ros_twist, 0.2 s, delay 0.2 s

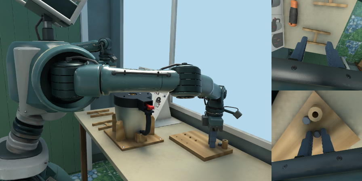R 599 -220 810, 1 0 -100, -57 -82 -1, 20. L 347 333 985, 0 1 -100, -100 1 0, 43. Base. Camera -63 -829 1207, 45 87 -21, 89 -46 1

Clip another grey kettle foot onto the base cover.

right_twist: {linear: {x: 0.000, y: 0.000, z: 0.000}, angular: {x: 0.00, y: 0.00, z: 0.00}}
right_gripper: {position: 0.000}
left_twist: {linear: {x: 0.000, y: 0.000, z: 0.000}, angular: {x: 0.00, y: 0.00, z: 0.00}}
left_gripper: {position: 0.043}
cmd_vel: {linear: {x: 0.000, y: 0.000}, angular: {z: 0.00}}
